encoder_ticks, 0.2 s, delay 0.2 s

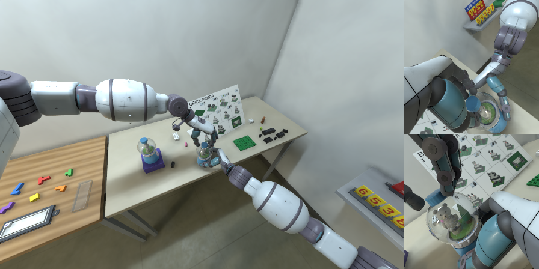R joints 30 38 -48 111 3 -30 107, 619 12 35, 23 83 -50, 96 -26 0, 72, tips 22 9 153, 30 100 155, 7 103 154. L joints 107 41 -109 106 103 -38 -27, 615 18 164, 0 1 -100, -12 99 1, 39, tips 21 -28 153, 34 -87 155, 9 -88 154. Torso joints 531. Head 3 45. Camera 156 5 689, 71 4 -71, 5 -100 0
2387,2475,1498,3314,2080,1707,3262,72,22,9,153,30,100,155,7,103,154,3264,2517,807,3259,3215,1611,1739,39,21,-28,153,34,-87,155,9,-88,154,531,2081,2560

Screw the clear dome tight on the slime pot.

2384,2474,1498,3312,2078,1709,3263,57,23,35,151,29,86,153,7,96,153,3261,2539,802,3342,2858,1624,2274,38,21,-29,153,34,-87,155,9,-88,154,532,2081,2560
